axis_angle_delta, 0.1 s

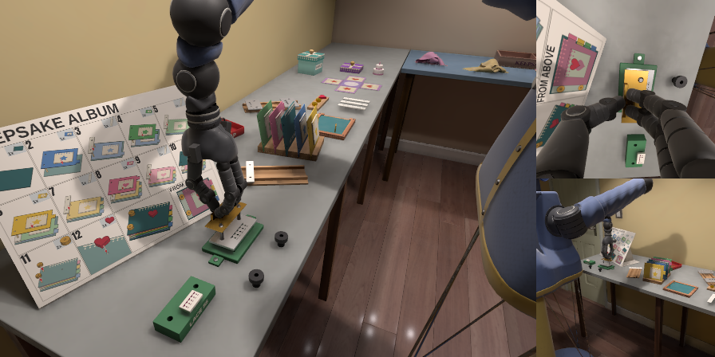R 633 84 87, -8 -1 -100, -100 -2 8, 0, tips 0 -12 175, 15 10 178, -15 10 178. Base. Camera 303 552 509, 36 -77 -54, -90 -43 1

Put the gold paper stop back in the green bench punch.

position: 0.0 0.0 -0.6; thumb: 0.0 2.8 -1.6; index: 0.0 -2.2 -1.1; middle: 0.0 -2.1 -1.1
base: 0.0 0.0 0.0
